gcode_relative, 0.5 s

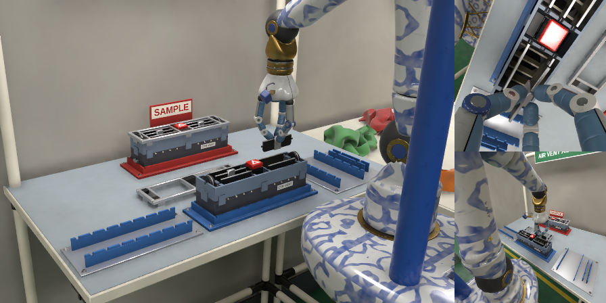R 384 42 159, 1 -1 -100, 100 -2 1, 11, tips 0 -13 147, 12 7 146, -12 8 146. Base. Camera -449 839 563, 73 -57 -37, -61 -79 2

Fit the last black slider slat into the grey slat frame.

G91 G1 X-0.9 Y1.2 Z-22.3 A0.0 B0.0 C0.0 S0.0
